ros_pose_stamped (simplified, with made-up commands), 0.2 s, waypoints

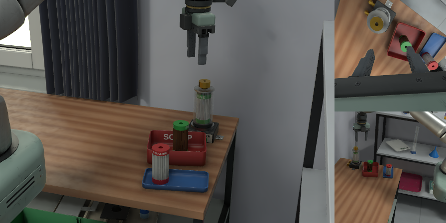R 693 -222 955, 0 0 -100, -80 -61 0, 60. Base. Camera -535 -497 1336, 88 25 -40, 28 -96 2
pose: {position: {x: 0.6935, y: -0.2221, z: 0.9548}, orientation: {x: 0.896, y: -0.444, z: 0.001, w: 0.001}}
gripper: {position: 0.0601}
base: {forward: 0.0000, left: 0.0000, turn_left: 0.000}

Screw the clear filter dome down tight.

finished: true
